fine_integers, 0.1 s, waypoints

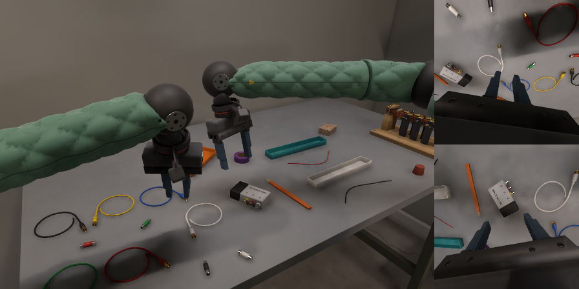R 704 -118 928, -17 -14 -97, -29 95 -9, 72. L 612 64 932, 22 -8 -97, 39 92 1, 27. Camera 83 183 1305, 83 -33 -44, -37 -93 0
70398,-11752,92755,4175,-29131,1754,7200,61228,6436,93207,5746,28532,-545,2653

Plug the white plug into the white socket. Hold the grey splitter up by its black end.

69916,-11431,90377,7464,-27228,1556,7200,59143,4729,90300,1316,28979,-200,2653
